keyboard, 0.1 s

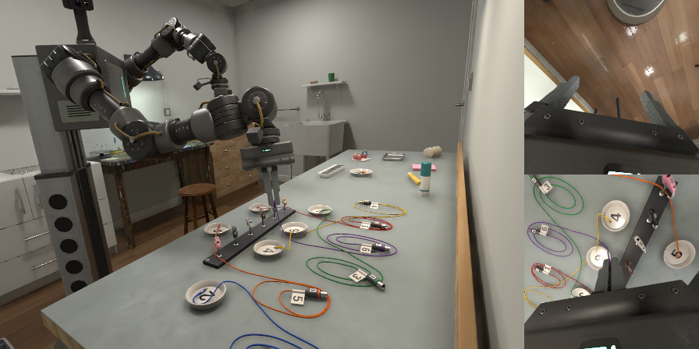R 13 201 585, 8 96 -27, -100 8 -1, 2. L -159 46 1136, 0 100 0, -20 0 98, 110. Camera 1097, -2 24 97, 100 6 0

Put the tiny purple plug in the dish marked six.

R> d4 f3 i1 e4 l1 x2
